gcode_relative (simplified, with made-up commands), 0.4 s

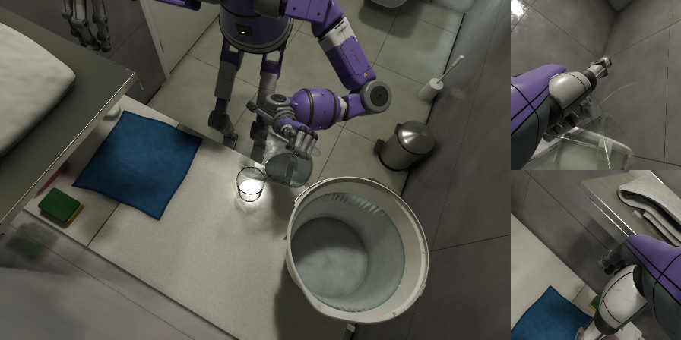R 474 -100 479, 0 0 -100, 100 0 0, 96, tips 15 -12 123, 21 106 124, 4 106 125, -13 107 122. L 554 243 263, 100 8 -2, 3 -61 -80, 0, tips 68 -94 79, 22 -45 57, 5 -44 53, -12 -43 52. Camera 819 202 834, -38 -5 -92, -25 97 5

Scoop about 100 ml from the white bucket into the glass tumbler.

T2 G91 G1 X-15.3 Y37.5 Z-21.2 A1.7 B4.1 C8.0 S0.0
